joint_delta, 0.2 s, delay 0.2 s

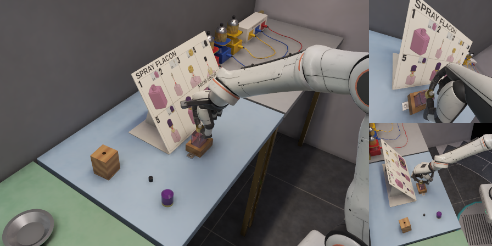R joints 8 8 117 -42 27 44, 629 -108 79, 0 0 -100, 87 -50 0, 9, tips 21 44 155, 28 85 156, 9 63 99, -14 58 89, -31 58 80. Torso joints 461. Camera 48 522 800, 56 -53 -63, -67 -74 2

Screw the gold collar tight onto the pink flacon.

R499500500499502501507t502495500i497505500m500500500r500500500l501500499
